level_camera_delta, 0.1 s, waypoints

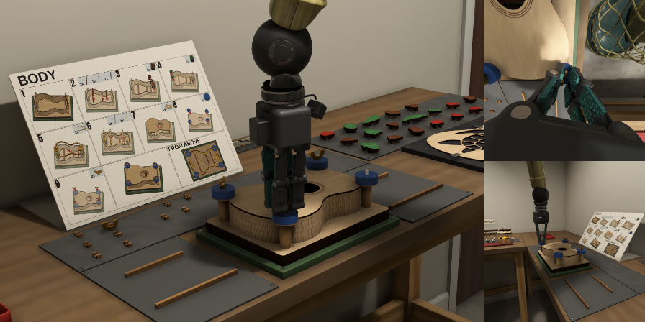R 48 440 1088, -1 100 -1, 42 0 -91, 13. Base. Camera 1437, -1 33 94, 100 4 0

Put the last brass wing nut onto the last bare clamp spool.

R502492500500501499500 B500500500
